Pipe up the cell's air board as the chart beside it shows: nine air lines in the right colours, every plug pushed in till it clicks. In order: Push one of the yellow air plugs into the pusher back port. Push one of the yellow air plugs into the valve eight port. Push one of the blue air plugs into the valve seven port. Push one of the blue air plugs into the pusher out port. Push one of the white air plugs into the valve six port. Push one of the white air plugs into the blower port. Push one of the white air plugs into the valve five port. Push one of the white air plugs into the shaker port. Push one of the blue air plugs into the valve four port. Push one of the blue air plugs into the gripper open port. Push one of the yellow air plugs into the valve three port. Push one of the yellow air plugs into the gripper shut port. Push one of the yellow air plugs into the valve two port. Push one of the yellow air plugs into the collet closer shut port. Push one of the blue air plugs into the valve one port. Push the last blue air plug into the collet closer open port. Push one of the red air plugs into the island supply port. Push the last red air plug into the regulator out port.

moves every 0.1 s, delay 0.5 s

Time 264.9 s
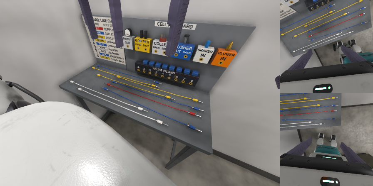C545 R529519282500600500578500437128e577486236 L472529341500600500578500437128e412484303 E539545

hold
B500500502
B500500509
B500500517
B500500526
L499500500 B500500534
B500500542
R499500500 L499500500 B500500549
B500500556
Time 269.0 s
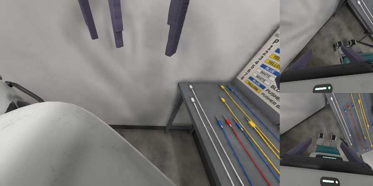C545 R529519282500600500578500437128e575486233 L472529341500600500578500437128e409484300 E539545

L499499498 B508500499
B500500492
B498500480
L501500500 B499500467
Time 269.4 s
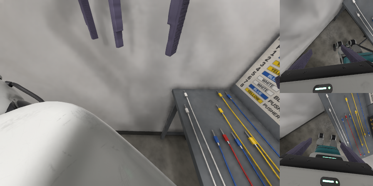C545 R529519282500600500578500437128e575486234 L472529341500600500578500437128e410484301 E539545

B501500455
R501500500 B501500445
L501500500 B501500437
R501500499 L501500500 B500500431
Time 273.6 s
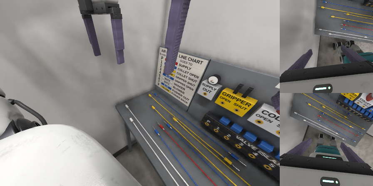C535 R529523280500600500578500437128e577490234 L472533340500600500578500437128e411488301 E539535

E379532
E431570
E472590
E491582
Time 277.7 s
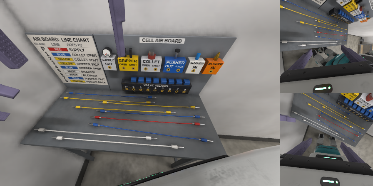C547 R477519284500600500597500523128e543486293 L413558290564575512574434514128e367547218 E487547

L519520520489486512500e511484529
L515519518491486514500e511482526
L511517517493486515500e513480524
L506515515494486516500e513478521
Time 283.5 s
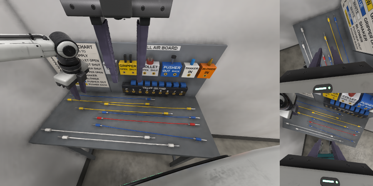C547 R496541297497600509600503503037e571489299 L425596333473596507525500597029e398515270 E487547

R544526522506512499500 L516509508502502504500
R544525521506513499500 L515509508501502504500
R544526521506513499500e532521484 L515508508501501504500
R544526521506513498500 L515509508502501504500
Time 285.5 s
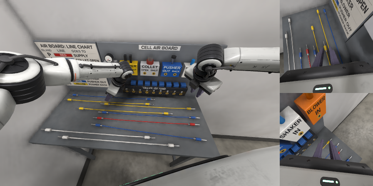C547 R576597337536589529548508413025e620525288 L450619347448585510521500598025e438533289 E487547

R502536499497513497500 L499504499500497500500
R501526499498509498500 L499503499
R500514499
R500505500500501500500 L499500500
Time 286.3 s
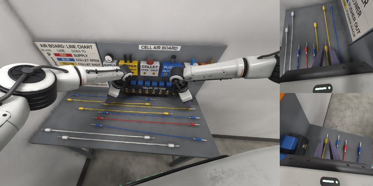C547 R577624336553585500501500400025e602535304 L448625346447585504507500600025e440539289 E487547

R502506501500502501500 L494516497500499500500
R502506500500502501500 L496512499
R503506500500503500500 L498506497
R503507501 L499503495
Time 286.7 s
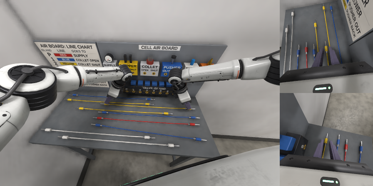C547 R577625336553585500500500400025e602536305 L448625346447585504508500600025e440539289 E487547

R503512501501501500500 L499504496
R504515500 L500507498
R502511500
hold
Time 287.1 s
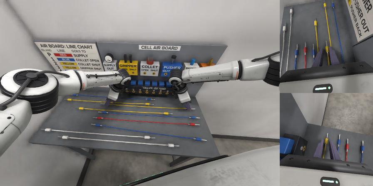C547 R578627337552585498497500400025e602537305 L446631345447585503506500600025e439542289 E487547

R500501500
hold
R500501500500500500475 L500501501500500500476
hold
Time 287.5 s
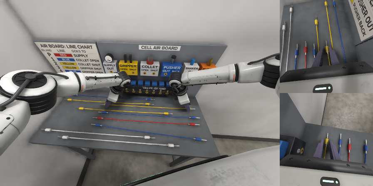C547 R580632337553585497494500400025e601539305 L445633343447585503506500600025e438543289 E487547

hold
hold
hold
hold
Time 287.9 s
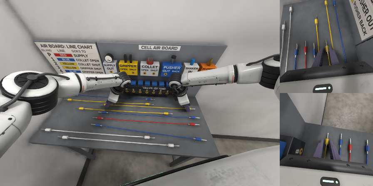C547 R580633337553585497494501400025e601540305 L445633344447585503506500600025e438543289 E487547

hold
hold
R499494501 L499494500
R497486501500499501500 L498486501501501500500e495486501
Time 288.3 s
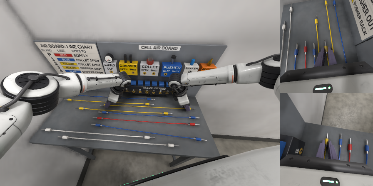C547 R580633337553585497494500400013e601540305 L446633344447585503506500600014e439544289 E487547

R495472500501496501500e503495498 L499475501502503500500e491477500
R495461500502493502500e511481492 L503469500503506500500e486473498
R496455501502489503500 L508467501505510499500e484468496
R497453501502485504500 L513469501507512499500
R498456500502483503500 L517473501508514498500
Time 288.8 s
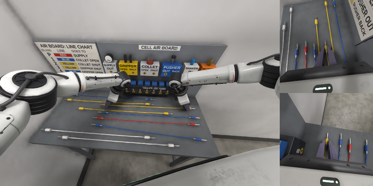C547 R579631337553585497494500400013e601539305 L445631344447585504506500600014e438543288 E487547

R499460500502482503500 L520478501508514498500
R499465500501482502500 L521483501507514497500
R500469500501482502500 L523486500507514497500
R500472499501482501500 L525488500508514496500
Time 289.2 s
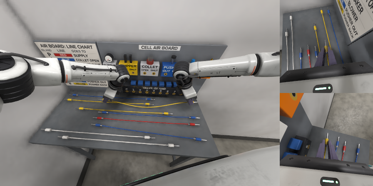C547 R577614337549587507508504400013e607532301 L447618344449585516518493598014e433531288 E487547

R500473499500482501500 L527490500507514496500e496489496
R499476499500482501500 L530492500507515495500e498491497
R497478500500482501500 L533495500508515494500e496494497
R495481500500484500500 L535497500508515493500e497500499
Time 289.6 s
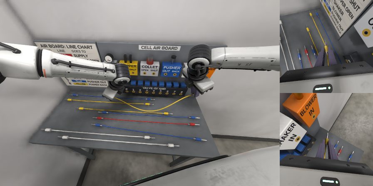C547 R577597337540589522536507407013e616526292 L456609344458583537539480590014e427521285 E487547

R493483500500485499500 L536499500508515493500e497503500
R491486501500486498500 L538502500508515492500e495511502
R489488502500487499500 L539503499508515491500e489523503
R488490502500488499500 L540504499507515490500e485534503
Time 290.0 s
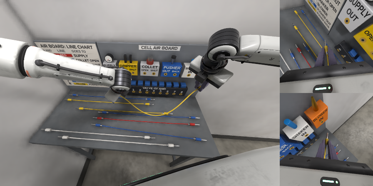C547 R576585337530589534560509421013e623525283 L469605344474580554556467576014e425516284 E487547

R488491501500488498500 L541505499507514489500e485541502
R487492501500489498500 L541505499507514489500e489542501
R486493502501490498500 L542506499507514489500
R486495502501490498500 L542507499506514489500e496538498
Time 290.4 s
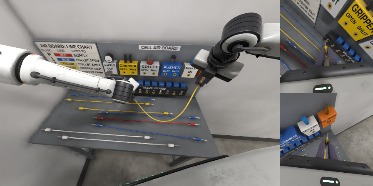C547 R573578337523589540577508436013e626525280 L486605344497574567566452557014e424518284 E487547

R486496502501490498500 L543508499505515488500
R485495502501490498500 L543508499505515488500
R485495502501490498500 L544508499504514487500e504541494
R485495502501491498500 L544508499503514487500
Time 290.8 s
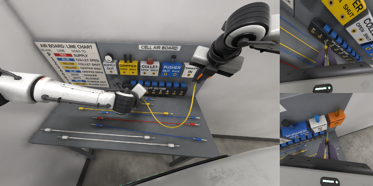C547 R567574338518588544587506451013e625523280 L504607343523565572567436537014e419534285 E487547

R485496502501491498500 L543508499503514487500
R484497502501490498500 L544509498502514487500
R485498503501490499500 L545510497501514487500
R486503504501490499500e498497502 L547512498500512488500
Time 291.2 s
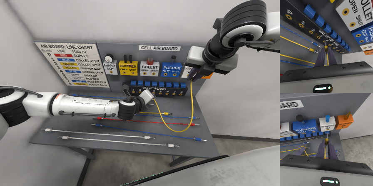C547 R561572338514587548594504465013e623521283 L523610343549554569561422517014e419550284 E487547

R488510505501491499500 L547513499500510490500
R492517505501493500500 L543511498500506494500
R495521505501496500500 L536509498500503496500
R498518503500498500500 L526505498
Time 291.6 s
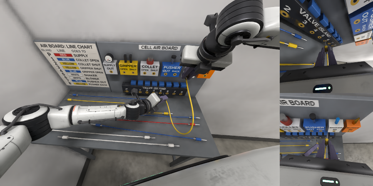C547 R554570339510586551598501480013e620519286 L543614342572540557547412503014e424566281 E487547

R499513501 L515502499
L507500500
R500502500
hold
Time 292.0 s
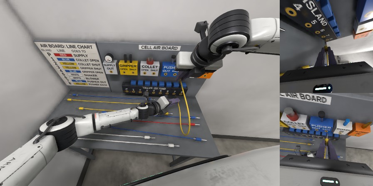C547 R550575342504585553600500491013e619519287 L562619341583530547535406498014e439578278 E487547

hold
R499500504 L501498503
R497500508 L502496506
R498500508 L502497507499500500500
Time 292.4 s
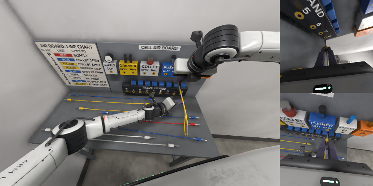C547 R549580342504585553600500493013e619522288 L568620341583529547534406497014e447580276 E487547

R500500507 L501499507
R501500508 L501500508
R501500509 L500501510
R500500506
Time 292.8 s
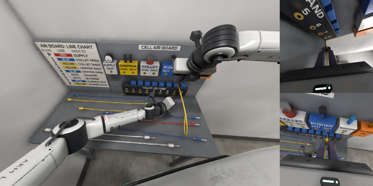C547 R549580343504585553600500493013e619522288 L568619342583529547534406497014e448580277 E487547

R500500503 L499500503500499501500
hold
R500500500
R500500501 L499500502
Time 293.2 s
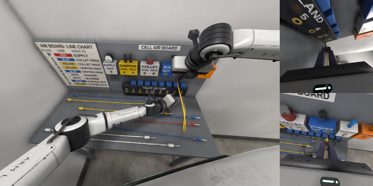C547 R549580347504585553600500493013e618522289 L569619345584529547534406498014e450577278 E487547

R501500507 L499501507
R501500514 L500501512
R501500518
R501500519
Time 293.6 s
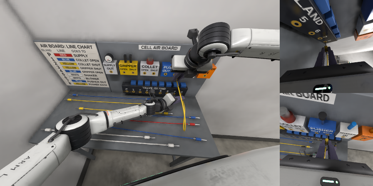C547 R549580348504585553600500493013e618522290 L569619346583530547534406498014e451576278 E487547

R501500517 L499501504
R501500511503500500500
hold
hold
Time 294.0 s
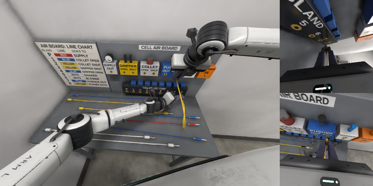C547 R549580351504586552600500493013e617522291 L569619349584529546534406498014e453575279 E487547

hold
hold
hold
hold
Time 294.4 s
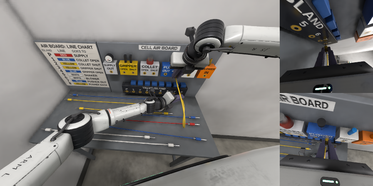C547 R549580354504586551600500493013e616522292 L569619350584529546534406498014e453575280 E487547

hold
R500499509 L499500504
Re499499499 Le498502501
Re499503499 Le496504503
Re500508499 Le495505505
Re499511499 Le494505506
Re499512499 Le495504507
Re499512499 Le495504506
Re499510499 Le496504505
R501500509
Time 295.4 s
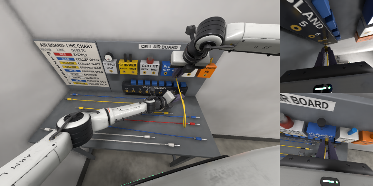C547 R549578354504586551600500493013e616520292 L569617350583530547535406498014e453573280 E487547

Re500505500 L499501504e499502501
hold
hold
hold
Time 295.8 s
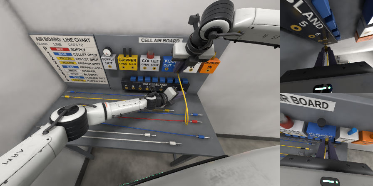C547 R549571354504586551600500493013e615518291 L569610349583530547535406498014e450568283 E487547

L500500511
L500500517
R501500511 L500500519
R501500514 L500500518
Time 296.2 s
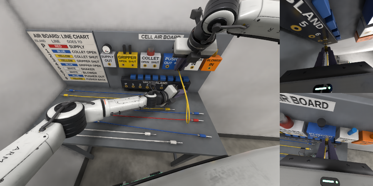C547 R549568354504586551600500493013e615517291 L569607350583530546534406498014e450565284 E487547

L500500514
hold
R500500507 L499500506
R500500500 L499500499
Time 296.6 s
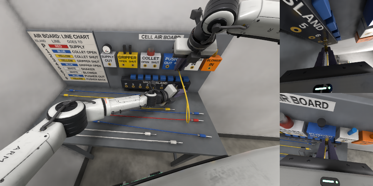C547 R549568354504586551600500493013e616517291 L570607351584530545534406498014e451564285 E487547

R500500499 L499500498
R500500499
hold
hold
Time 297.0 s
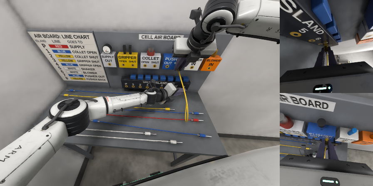C547 R549568355504586550600500493013e615517292 L570607353584530545535406498014e453563285 E487547

hold
hold
R499500498
hold
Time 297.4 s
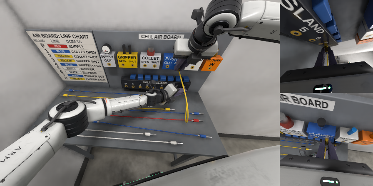C547 R549568353504585553600500493013e616517290 L569607352583530547534406498014e451565284 E487547

hold
R499500498499500500515 L499500498500500500514
R499500497499500500511 L499500498500500500511
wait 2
R500499499
hold
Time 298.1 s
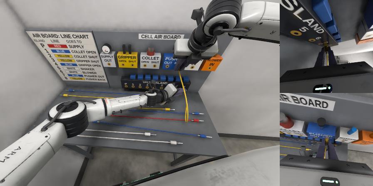C547 R549568353504584553600500493013e616517289 L569607352583529547534406498014e451565283 E487547

hold
hold
hold
L500500500
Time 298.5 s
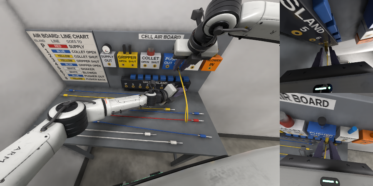C547 R549568353504585553600500493024e616517290 L569607352583529547534406498025e451565284 E487547

R500500501
hold
R500500501
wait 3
R500499499 L495499499499502500500
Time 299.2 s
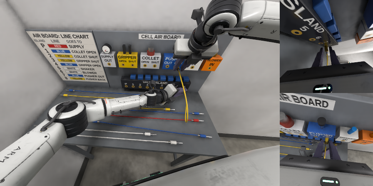C547 R549568353504585553600500493024e616517290 L569607351583529547534406498025e451565284 E487547

R500498499 L488497497499504500500
R500496498 L477497497498508499500
R499495497 L469497497496511499500
R498493495 L464497499496508502500
R497491494500501500500 L464497498497503505500
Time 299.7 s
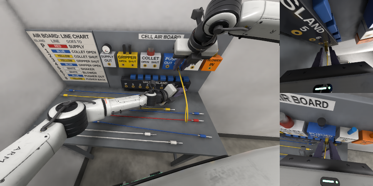C547 R549568353504585553600500493024e616517290 L569607351583530546534406498025e451565284 E487547

R496490493500503500500 L463497498498496507500
R495489492500504500500 L462497497499489509500
R493490491500504500500 L462498495500486511500e470477497
R493491490500505500500 L463498495500485511500e474485495
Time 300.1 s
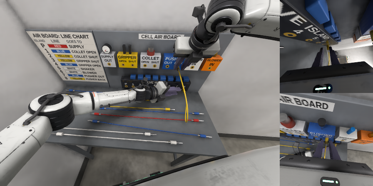C547 R549566352504585553600500493024e616517289 L558606350588531535534406498025e442559286 E487547

R493492490500506500500 L463499494499485511500e477490494
R492493490499507500500 L463499494499485511500e482487495
R493495490499507501500 L464500494499485511500e489484497
R493496491499507501500 L465498495498485510500
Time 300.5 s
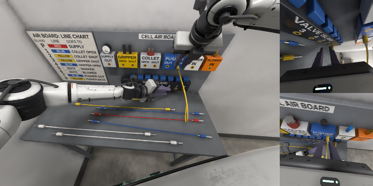C547 R547562348506585553599500488024e614514290 L541604349580541543544410504025e428547287 E487547

R494498491499507501500 L464498495497484510500
R494499492499507501500 L464499495497484510500e495496498
R496499492500507502500 L464499495497484510500
R496499492500508502500 L464499495496485510500
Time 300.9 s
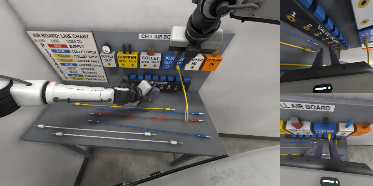C547 R543558344511585551598500479024e610510293 L524603346560554559556419516025e418541284 E487547

R496500491499507501500 L464498495496485510500e502487500
R496500492499507501500e492494501 L463499495496484510500e505485501
R496501492499507502500 L464499494495484509500e506486501
R496500492499507502500 L464498494494484509500e506487501
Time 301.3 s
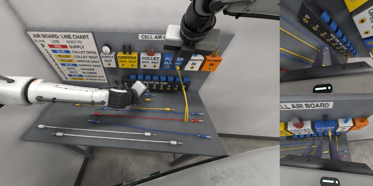C547 R541558340515586549595502468024e605507295 L508603344536564568562429534025e414537283 E487547

R497501491499507502500 L464499494493484509500e506489501
R497501492499507502500 L464499494493484509500e505491501
R496501492499507502500 L464499494493485508500e503493500
R496500492500507502500 L465500493493485508500
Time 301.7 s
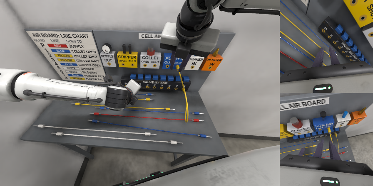C547 R539557336518586547590504457024e602504296 L492602341510571569561441552025e414531283 E487547

R496500492500507502500 L466501493492485508500
R496501491499507502500e493491498 L469503493491485507500
R496501492499507502500e492488496 L471505493490485506500
R496500492500507501500e493489497 L474507492490486506500
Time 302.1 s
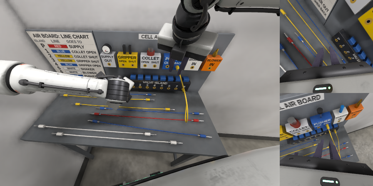C547 R538558333520588543585506448024e599502297 L476602338485578561554455571025e415527283 E487547

R497500493500507501500 L479511492490486505500e513502505
R498501494500506502500 L483514492489486504500e514502505
R498501495500505502500 L486515492488486504500
R498500495500503501500 L489516491489487503500
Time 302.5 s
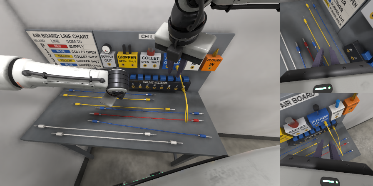C547 R536558329522589541579508439024e596500297 L461603335464582545540470587025e416525283 E487547

R498500497500502501500 L492514493491491501500
R499500498 L495509495494494500500
R500500499499501500500 L498504498
hold
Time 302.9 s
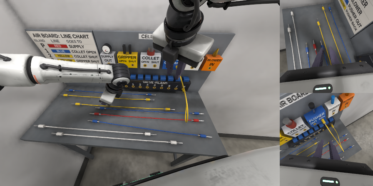C547 R534558326524589538572510431024e593496296 L452607332451584521521488597025e421526285 E487547

hold
hold
hold
hold
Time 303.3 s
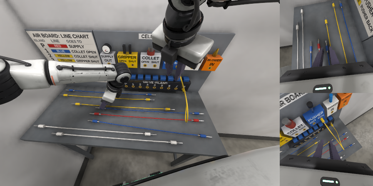C547 R534558325524589538570511429024e593496296 L449613329448585504508500600025e424532286 E487547

L500500501
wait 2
L500500500
hold
L498504500500499501500
L494511499500497501500
